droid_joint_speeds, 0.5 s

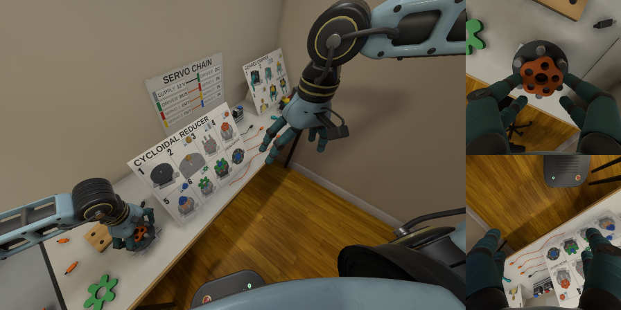R joints -5 134 27 127 -44 77 135, 344 -224 350, 0 0 -100, 0 100 0, 112, tips 19 -66 131, 19 66 131, -19 66 131, -19 -66 131. L joints 76 66 -97 131 -108 79 43, 345 215 94, 0 0 -100, 92 -40 0, 53, tips 19 34 131, 19 -35 131, -19 -31 131, -19 32 131. Torso joints 732. Base. Camera 128 -20 629, 63 -17 -76, -26 -96 0

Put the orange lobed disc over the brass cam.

[0.00, 0.00, 0.00, 0.00, 0.00, 0.00, 0.00, 0.00, 0.000, 0.000, 0.000, 0.000, 0.000, 0.000, 0.000, 0.000, 0.000, 0.000, 0.000, 0.000, -0.06, -0.02, -0.04, -0.04, -0.07, -0.06, 0.00, 0.66, 0.000, 0.000, 0.000, 0.000, 0.000, 0.000, 0.000, 0.000, 0.000, 0.000, 0.000, 0.000, 0.000, 0.000, 0.000, 0.000]
